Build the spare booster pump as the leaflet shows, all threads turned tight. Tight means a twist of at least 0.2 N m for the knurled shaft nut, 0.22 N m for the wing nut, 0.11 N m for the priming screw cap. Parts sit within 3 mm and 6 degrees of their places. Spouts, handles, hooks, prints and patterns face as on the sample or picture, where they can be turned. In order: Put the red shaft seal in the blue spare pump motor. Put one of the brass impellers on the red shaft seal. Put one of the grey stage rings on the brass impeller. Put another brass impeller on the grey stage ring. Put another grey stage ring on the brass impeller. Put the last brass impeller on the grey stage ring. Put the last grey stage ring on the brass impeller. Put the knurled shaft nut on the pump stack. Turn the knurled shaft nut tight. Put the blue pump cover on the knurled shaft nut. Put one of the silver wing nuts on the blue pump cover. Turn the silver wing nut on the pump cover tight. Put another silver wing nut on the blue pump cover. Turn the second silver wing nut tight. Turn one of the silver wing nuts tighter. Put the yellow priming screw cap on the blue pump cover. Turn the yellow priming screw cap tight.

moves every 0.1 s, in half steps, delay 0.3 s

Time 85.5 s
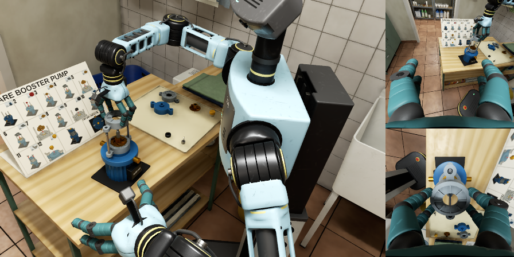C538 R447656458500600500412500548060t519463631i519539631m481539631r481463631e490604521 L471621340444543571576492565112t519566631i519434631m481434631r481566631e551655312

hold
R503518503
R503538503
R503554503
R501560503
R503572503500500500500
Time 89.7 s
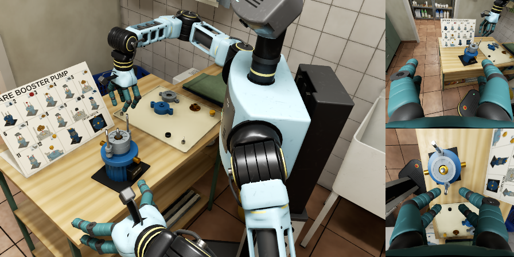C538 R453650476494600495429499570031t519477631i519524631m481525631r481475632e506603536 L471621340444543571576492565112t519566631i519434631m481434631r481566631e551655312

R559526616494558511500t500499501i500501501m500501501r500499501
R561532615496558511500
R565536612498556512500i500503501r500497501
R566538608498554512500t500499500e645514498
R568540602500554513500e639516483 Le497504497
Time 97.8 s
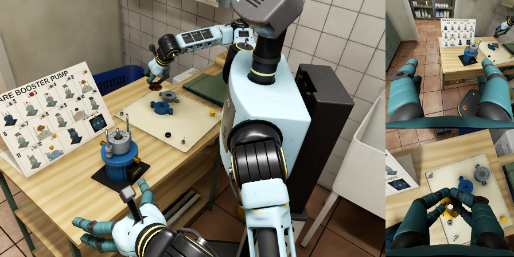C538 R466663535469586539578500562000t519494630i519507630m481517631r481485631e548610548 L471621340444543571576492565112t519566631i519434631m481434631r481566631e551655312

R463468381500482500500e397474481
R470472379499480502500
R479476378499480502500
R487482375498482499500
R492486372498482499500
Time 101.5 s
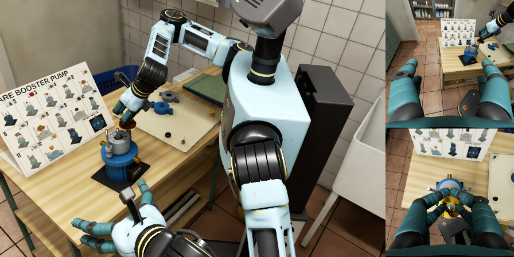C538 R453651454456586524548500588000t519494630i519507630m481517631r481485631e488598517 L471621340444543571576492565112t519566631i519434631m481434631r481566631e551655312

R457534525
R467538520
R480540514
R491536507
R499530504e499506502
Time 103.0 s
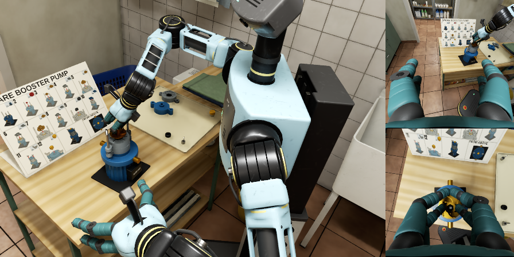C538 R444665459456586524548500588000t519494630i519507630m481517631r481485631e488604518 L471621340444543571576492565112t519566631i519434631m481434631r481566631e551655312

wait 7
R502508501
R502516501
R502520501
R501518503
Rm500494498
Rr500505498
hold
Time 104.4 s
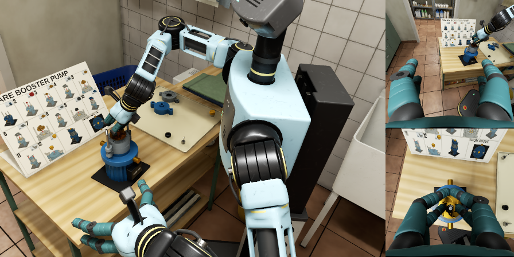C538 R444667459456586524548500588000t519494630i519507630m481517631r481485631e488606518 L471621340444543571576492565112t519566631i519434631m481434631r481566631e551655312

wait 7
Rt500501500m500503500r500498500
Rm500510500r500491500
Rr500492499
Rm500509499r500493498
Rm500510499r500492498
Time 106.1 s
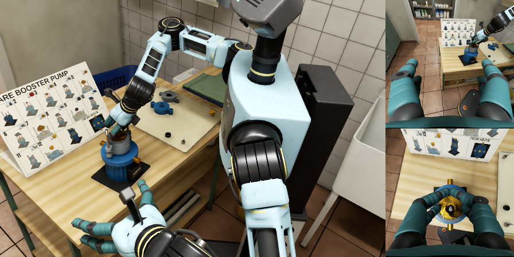C538 R444668459456586524548500588000t519493630i519507630m481532630r481472630e488606518 L471621340444543571576492565112t519566631i519434631m481434631r481566631e551655312

hold
R504472501t500489501i500513501m500493500r500507500
R503440503t500479501i500526501m500505500r500495500
R506406508t500466501i500536501m500518500r500481500
R510394520499500497500t500471500i500529500m500521500r500479500
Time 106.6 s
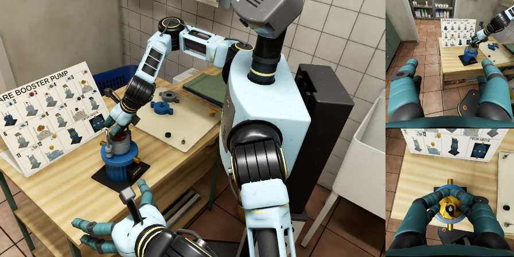C538 R444668459456586524548500588000t519493630i519507630m481527631r481473631e488605518 L471621340444543571576492565112t519566631i519434631m481434631r481566631e551655312

R518412557498500495500t500482499
R530444595495502490500
R538476621494502487500
R543498632492502487500
R542510634494504487500
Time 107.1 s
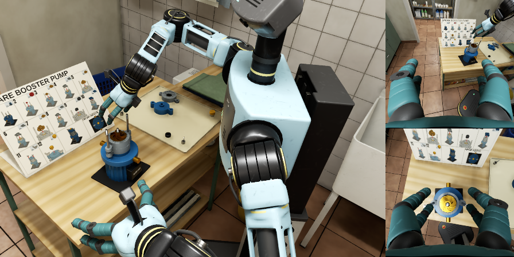C538 R445650465457587523548500588073t519455631i519544632m481544631r481456632e496599527 L471621340444543571576492565112t519566631i519434631m481434631r481566631e551655312

R541520631494504487500
R542526629495504485500
R542532629495502485500
R540538627494504487500
R540542627494504487500
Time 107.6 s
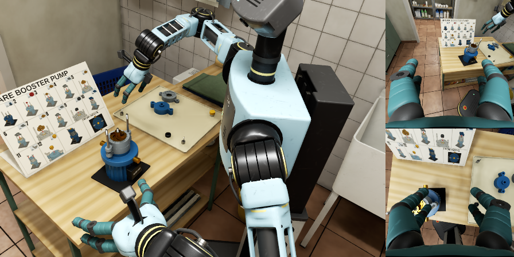C538 R454650493466592519550501587076t519454631i519546631m481546631r481454631e522604544 L471621340444543571576492565112t519566631i519434631m481434631r481566631e551655312

R540546622494504487500
R538548621494502487500e585520500
R539552620494502487500e572518495
R539554618494502487500e561518494
R537556617495504490500
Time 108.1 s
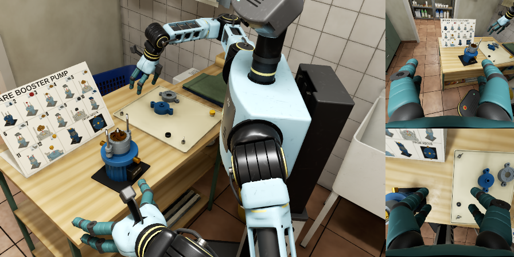C538 R463659521476596514552501586076t519454631i519546631m481546631r481454631e545609548 L471621340444543571576492565112t519566631i519434631m481434631r481566631e551655312

R538560615495504490500
R538562615495502490500
R536562614494502487500
R536562614496502488500
R534564614495502490500
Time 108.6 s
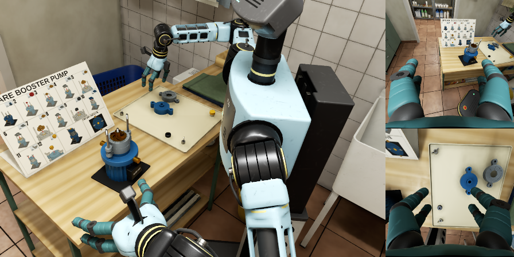C538 R471672547485599509553501585076t519454631i519546631m481546631r481454631e556611547 L471621340444543571576492565112t519566631i519434631m481434631r481566631e551655312

R534564614495502490500
R535564612495504490500
R533568605495502490500
R527572592496502492500
R519566566498502493500
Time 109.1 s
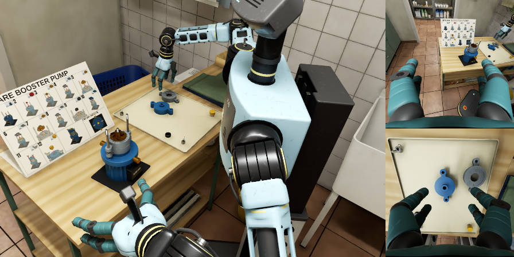C538 R479687573494600503554501584076t519454631i519546631m481546631r481454631e551611548 L471621340444543571576492565112t519566631i519434631m481434631r481566631e551655312

R509552539
R503532516503500499500
hold
hold
hold
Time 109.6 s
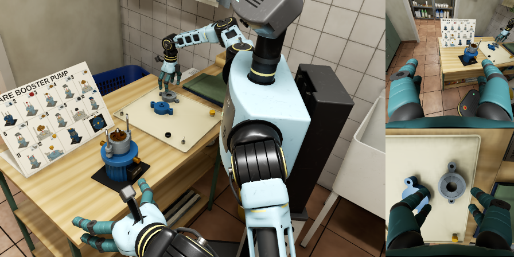C538 R484701589500600499556500583076t519454631i519546631m481546631r481454631e539613548 L471621340444543571576492565112t519566631i519434631m481434631r481566631e551655312

hold
hold
hold
hold
R501498496
hold
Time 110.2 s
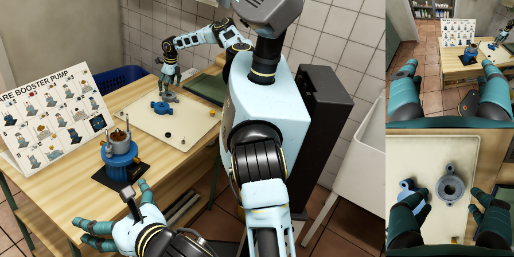C538 R484702589500600501555500583076t519454631i519546631m481546631r481454631e539613548 L471621340444543571576492565112t519566631i519434631m481434631r481566631e551655312

R501498496
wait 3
R501516498
R502532501
R501544503
R501546503
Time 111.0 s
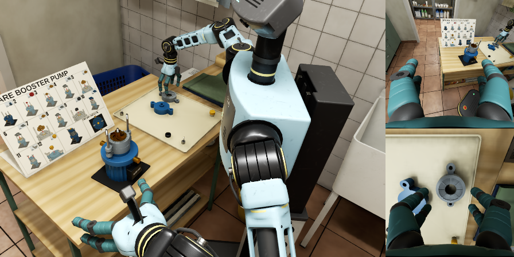C538 R484702589500600501556500583076t519454631i519546631m481546631r481454631e539613548 L471621340444543571576492565112t519566631i519434631m481434631r481566631e551655312

R500540500
R501530498
R503522499
R503518499
R502512501
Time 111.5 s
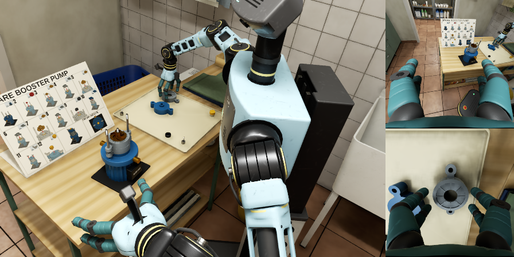C538 R484712589500600500555500583076t519454631i519546631m481546631r481454631e533616547 L471621340444543571576492565112t519566631i519434631m481434631r481566631e551655312

hold
hold
hold
hold
hold
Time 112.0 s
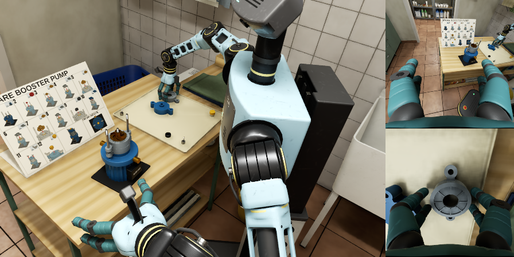C538 R484715589500600501555500583076t519454631i519546631m481546631r481454631e531617547 L471621340444543571576492565112t519566631i519434631m481434631r481566631e551655312

R503498499
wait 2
Rt500505500i500496500m500496500r500504500
R503500499
Rt500505500i500496500m500496500r500504500
Rt500505500i500496500m500496500r500504500
Rt500505500i500495500m500495500r500504500
Rt500501500r500504500
Ri500501500m500501500r500505500
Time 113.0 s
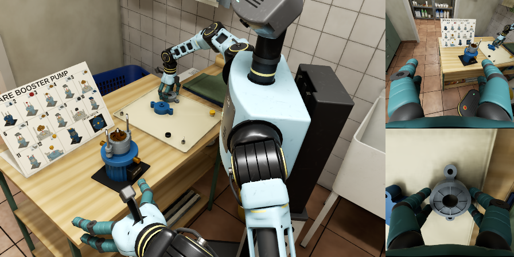C538 R484715589500600501555500583065t519461631i519542631m481541631r481459631e531617547 L471621340444543571576492565112t519566631i519434631m481434631r481566631e551655312

Rt500501500i500499500m500499500r500501500
Rt500513499i500481498m500481498r500518498
R503494499t500525495i500463491m500463491r500535491
R503474499t500532491i500452483m500452483r500546483
R501446496500502500500
R497420473498508499500
R491404448500516500500
R484402424500524500500
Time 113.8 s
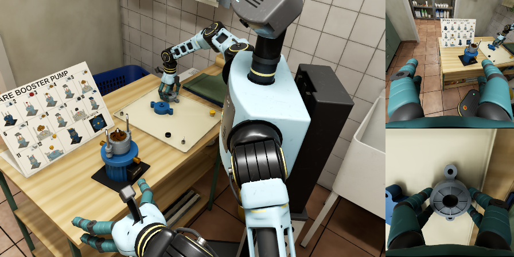C538 R484713589500600501556500583060t519464631i519539631m481539631r481464631e534616547 L471621340444543571576492565112t519566631i519434631m481434631r481566631e551655312

R479406408500528500500
R476414398500532500500
R476418394500532500500
R476420392498534499500
R478420393498534499500e514500496
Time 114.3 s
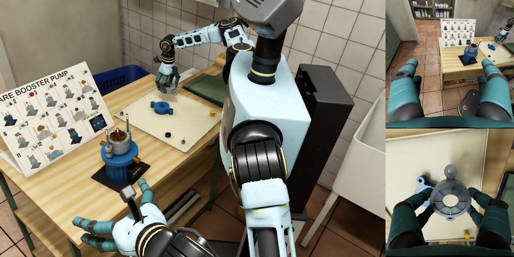C538 R481693576500600501567500574060t519464631i519539631m481539631r481464631e548611548 L471621340444543571576492565112t519566631i519434631m481434631r481566631e551655312

R477422390498534499500e503502499
R476424388498534499500e489502500
R477428386498534499500
R475434385498536499500
R475438383498536499500
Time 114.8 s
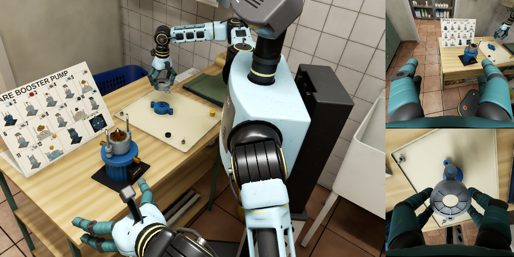C538 R475674550499600501585500552060t519464631i519539631m481539631r481464631e551610548 L471621340444543571576492565112t519566631i519434631m481434631r481566631e551655312

R475444379498538499500
R474448376496538499500
R472454374498538499500
R473458372497538501500
R473464372498538499500e409478481
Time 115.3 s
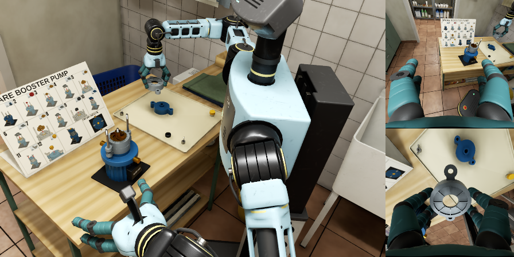C538 R469662527499600502596500529060t519464631i519539631m481539631r481464631e541609548 L471621340444543571576492565112t519566631i519434631m481434631r481566631e551655312

R474468370497540501500e405474475
R474474370498540499500e401470467
R472480367498540499500
R472484367498540499500
R472488367497542501500
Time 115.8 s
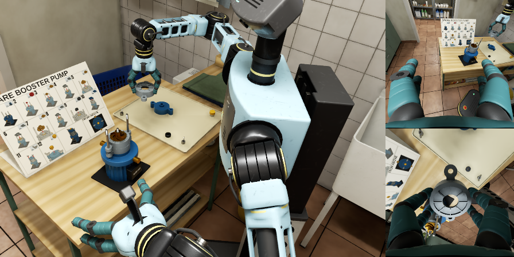C538 R463654499499600501600501499060t519464631i519539631m481539631r481464631e521604544 L471621340444543571576492565112t519566631i519434631m481434631r481566631e551655312

R472492367497542501500
R474496374496538501500
R477500386498534499500e424484427
R483502409498528499500
R490502433497520501500
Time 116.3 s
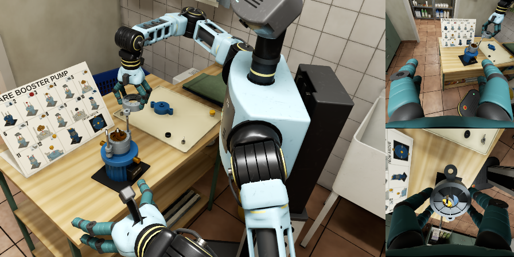C538 R456651471499600502595501468060t519464631i519539631m481539631r481464631e499600530 L471621340444543571575492565112t519566631i519434631m481434631r481566631e551655312

R496502463497512501500
R499500485
hold
hold
hold
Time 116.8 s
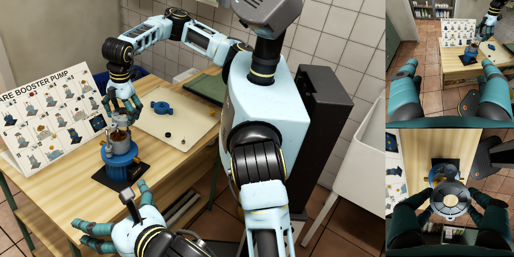C538 R452651454500600501588501452060t519464631i519539631m481539631r481464631e490598521 L471621340444543571576492565112t519566631i519434631m481434631r481566631e551655312

hold
hold
R504500501
R503500503
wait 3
R488506511
R474512520
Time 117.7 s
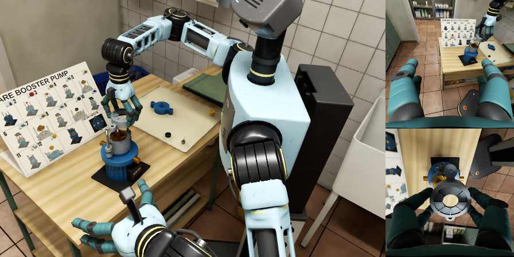C538 R452651454500600500588501452060t519464631i519539631m481539631r481464631e490598521 L471621340444543571576492565112t519566631i519434631m481434631r481566631e551655312

R469518523498500499500
R474520519
R485520512
R496518505
R501512503
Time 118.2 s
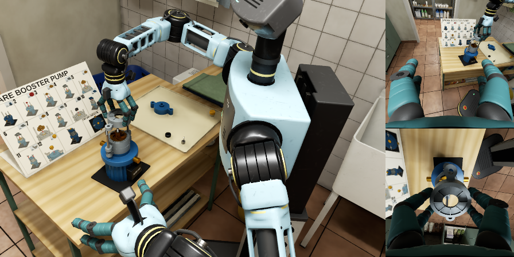C538 R447654457500600500588500452060t519464631i519539631m481539631r481464631e490600521 L471621340444543571576492565112t519566631i519434631m481434631r481566631e551655312

hold
hold
hold
R502516501
R504536501
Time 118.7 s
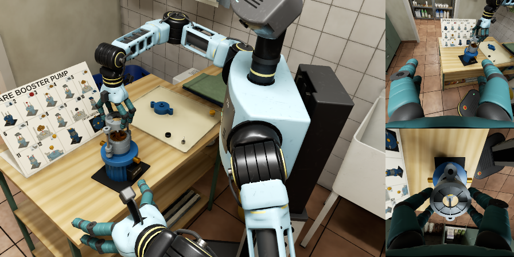C538 R446657458500600500588500452060t519464631i519539631m481539631r481464631e490601521 L471621340444543571576492565112t519566631i519434631m481434631r481566631e551655312

R504552501
R504556501
R501548503
R504538501
R503528503
R504522501
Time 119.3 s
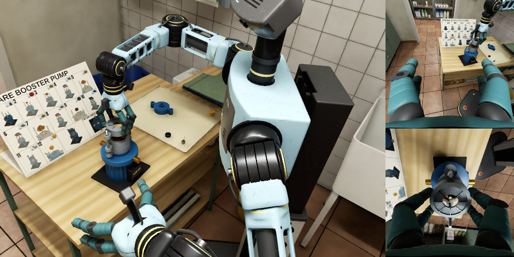C538 R446667458500600500588500452060t519464631i519539631m481539631r481464631e490605521 L471621340444543571576492565112t519566631i519434631m481434631r481566631e551655312

hold
Ri501453483m501453483r501544483
Ri501453483m501453483r501544483
Ri501453483m501453483r501544483
Ri501453483m501453483r501544483
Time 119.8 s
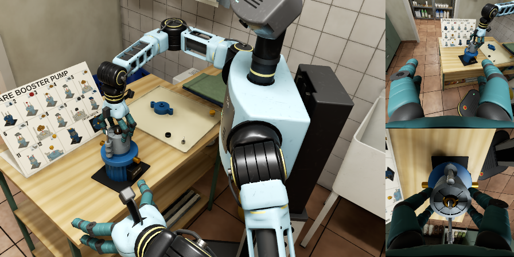C538 R446672458500600500588500452060t519464631i519539631m481539631r481464631e490607521 L471621340444543571576492565112t519566631i519434631m481434631r481566631e551655312

R501502503t499523495i501463490m501463490r501535490
Rt500508499i500487499m500487499r500512498
Rt500499500i500501500m500501500r500499500
Rt500497500i500503500m500503500r500497500
Rt500495500i500505500m500505500r500495500
Rt500487500i500512500m500512500r500487500
Rt500489500r500489500
Rt500494500i500504500m500505500r500493500
hold
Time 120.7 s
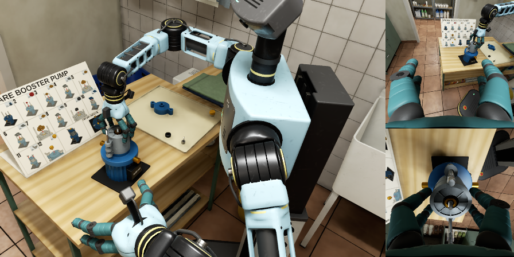C538 R446672458500600500588500452074t519456631i519546631m481546631r481457631e489607521 L471621340444543571576492565112t519566631i519434631m481434631r481566631e551655312

Rm500499500
Rm500499500
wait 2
R504472501t500513501i500489500m500489500r500511500
R504442501
R504408501t500512500i500489500m500489500r500511500
R510392508500502500500t500511500i500489500m500489500r500511500e508452503
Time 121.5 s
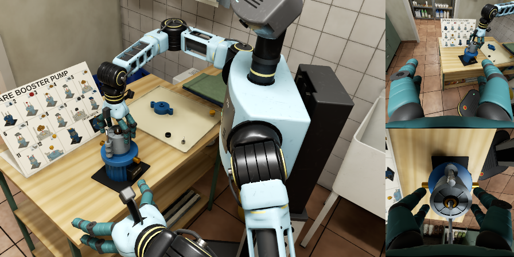C538 R446671458500600500588500452079t519453631i519548631m481549631r481452632e490607521 L471621340444543571576492565112t519566631i519434631m481434631r481566631e551655312

R530406534500512500500t500511500i500488500m500489500r500511500
R553438565500526500500t500505500i500488500m500488500r500511500
R573478589501534498500t500505500i500495500m500495500r500505500
R579510600501538498500i500495500m500495500r500505500
R580536598501538498500t500506498i500493498m500494498r500507498
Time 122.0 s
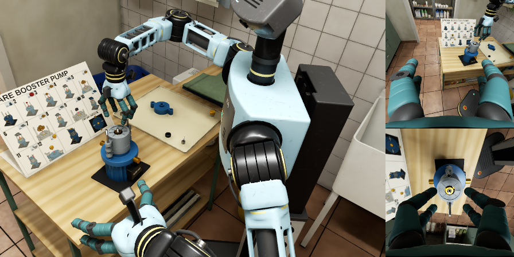C538 R450652463499600500584501446043t519471632i519531631m481531632r481469632e495599526 L471621340444543571576492565112t519566631i519434631m481434631r481566631e551655312

R575556594501536498500t500501499i500498499m500497499r500502499
R573570587501534498500m500499500
R570578584501534498500
R568582579501532498500i500501501
R566584578501530498500
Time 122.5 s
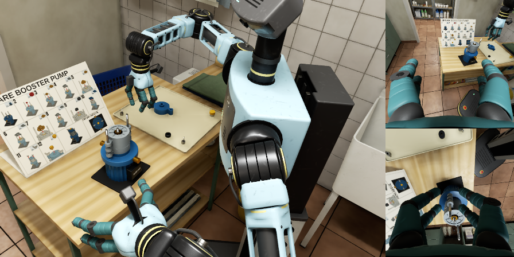C538 R467659484499600499566500425034t519475630i519525630m481526631r481475631e517605542 L471621340444543571576492565112t519566631i519434631m481434631r481566631e551655312

R563588575503530499500
R563590575503530499500
R561590572502528501500
R560590570500528500500
R555590566500526500500
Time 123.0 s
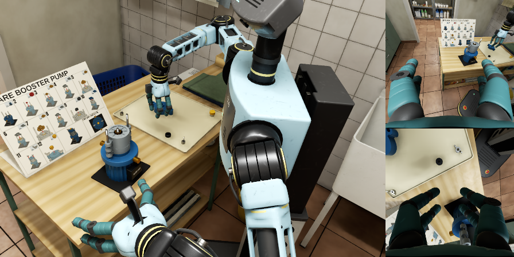C538 R481679501500600500546500411036t519475631i519527631m481526631r481474631e539610548 L471621340444543571576492565112t519566631i519434631m481434631r481566631e551655312

R548588557502522501500e546502495
R533576539502516501500e522506497
R520558522
R509534510
hold
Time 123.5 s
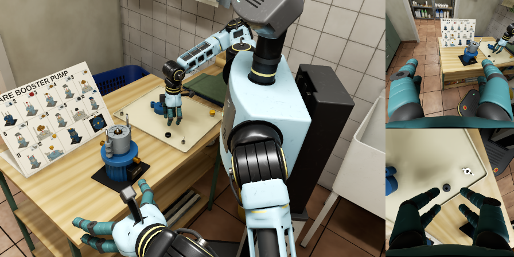C538 R492700515500600500529500404036t519475631i519526631m481526631r481474631e553611548 L471621340444543571576492565112t519566631i519434631m481434631r481566631e551655312

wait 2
R500498500
hold
Rt500480500i500515500m500501500
Rt500474501i500517501
Rt500474500i500517500
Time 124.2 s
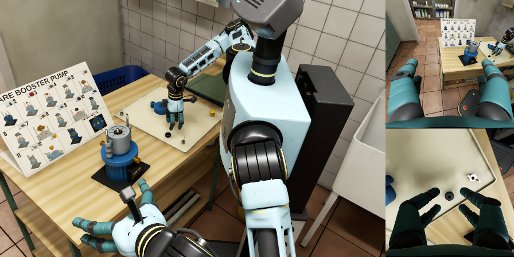C538 R493703516500600500528500404036t519475631i519526631m481526631r481474631e552612548 L471621340444543571576492565112t519566631i519434631m481434631r481566631e551655312

Rt500475496i500517499
Rt500474493i500517498
Rt500478492i500517496
Rt499483493i500517495
Rt499487494i500516495
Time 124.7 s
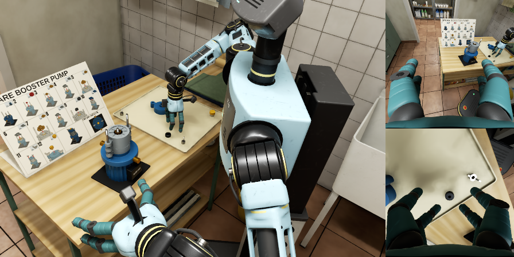C538 R493703516500600500528500404101t519434628i519551631m481527631r481474631e552612548 L471621340444543571576492565112t519566631i519434631m481434631r481566631e551655312

Rt500489494i500512496
Rt500491494i500509497
Ri500507498
Ri500506498
Ri500506498
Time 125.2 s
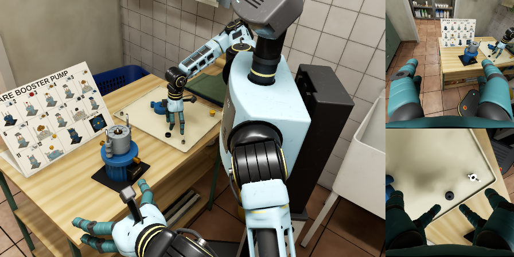C538 R493703516500600500528500404112t519411618i519572625m481527631r481474631e552612548 L471621340444543571576492565112t519566631i519434631m481434631r481566631e551655312

Ri500506497
Ri500506497
Ri500506497
R501500498
Ri500505497
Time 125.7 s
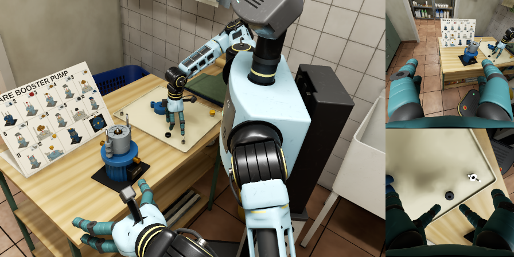C538 R493703516500600500528500404112t519408616i519581622m481527631r481474631e552612548 L471621340444543571576492565112t519566631i519434631m481434631r481566631e551655312

Ri500505497
Ri500505497
Ri500505497
hold
R500504500
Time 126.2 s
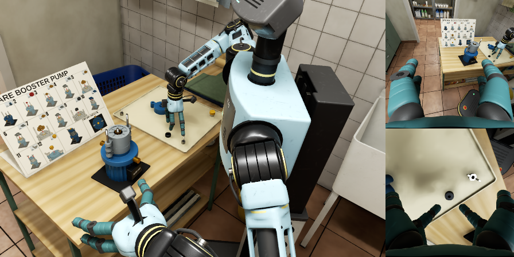C538 R493703516500600500528500404112t519408616i519590617m481527631r481474631e552612548 L471621340444543571576492565112t519566631i519434631m481434631r481566631e551655312

R496522501
R494544500i500500499
R494554500i500501499
R498554499
R500542500
R502532501
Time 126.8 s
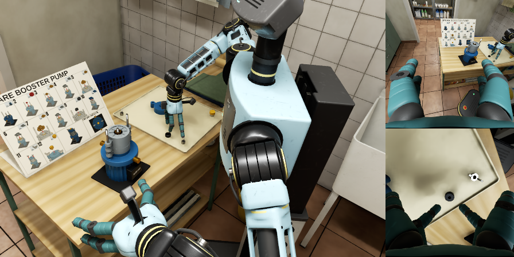C538 R492708516500600500528500404112t519408616i519592615m481527631r481474631e547613548 L471621340444543571576492565112t519566631i519434631m481434631r481566631e551655312

R502518501
hold
hold
hold
R503498499
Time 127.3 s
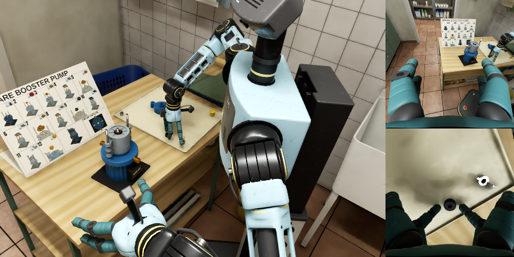C538 R491716516500600500528500404112t519408616i519593615m481527631r481474631e542614548 L471621340444543571576492565112t519566631i519434631m481434631r481566631e551655312

R504498499
hold
R504500501
hold
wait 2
Rm500492502r500507502
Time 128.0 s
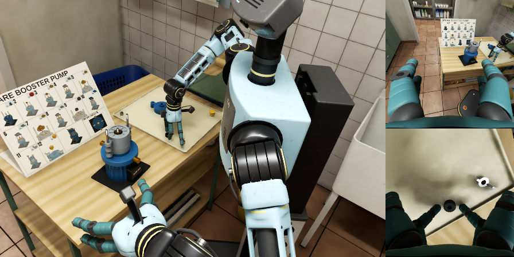C538 R492716516500600500528500404112t519408616i519593615m481527631r481474631e543614548 L471621340444543571576492565112t519566631i519434631m481434631r481566631e551655312

Rm500484496r500516496
Rm500484496r500516496
Rm500484495r500516495
Rm500484494r500515494
Rr500515494
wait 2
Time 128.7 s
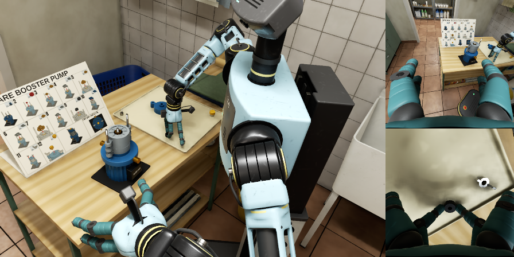C538 R492716516500600500528500404112t519408616i519593615m481518631r481482630e543614548 L471621340444543571576492565112t519566631i519434631m481434631r481566631e551655312

hold
R503474499
R501446498500498500500
R496412492500484500500
R493390485500464500500
R487376476500444500500
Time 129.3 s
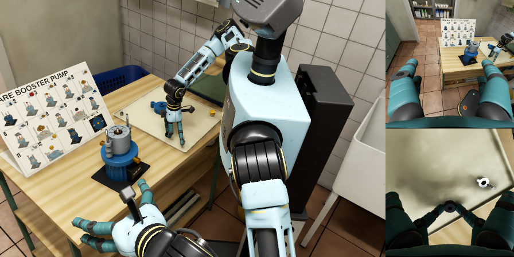C538 R492714516500600500528500404112t519408616i519593615m481518631r481483630e545613548 L471621340444543571576492565112t519566631i519434631m481434631r481566631e551655312

R483372471501428498500
R478376465501414498500
R476384460501404498500
R473396457501396498500
R471410456500392500500
